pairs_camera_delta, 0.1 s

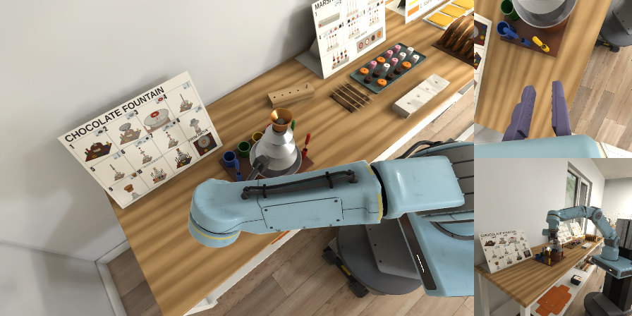R 22 91 550, 27 4 96, 90 34 -26, 24. Camera 1555, -7 -50 -87

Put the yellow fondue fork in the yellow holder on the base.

position x=-4 y=+10 z=-24 rotation rx=+0.1 ry=+0.2 rz=+0.0
